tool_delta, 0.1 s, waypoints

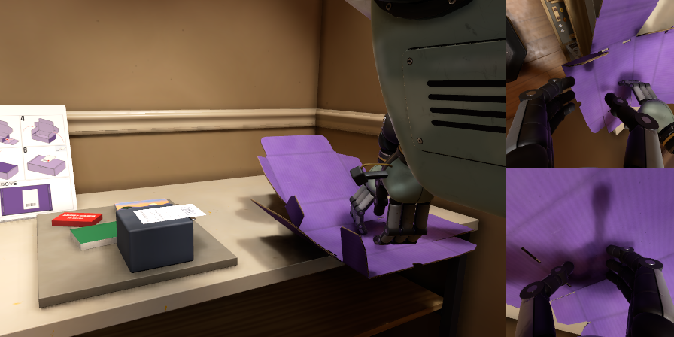R 287 298 848, -8 98 20, -100 -7 -5, 49, tips 0 -34 145, 23 33 147, 0 33 146, -23 33 146. L 237 225 649, -6 87 49, -10 -50 86, 45, tips 0 33 145, 23 -30 147, 0 -30 147, -23 -30 147. Base. Camera 321, 0 20 98, 100 -2 0

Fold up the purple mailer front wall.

R505497512501500499506t500494502i500507502m500500500r500500500 L484464544494491513500t500500500i500499500m500499500r500500500 B500500500
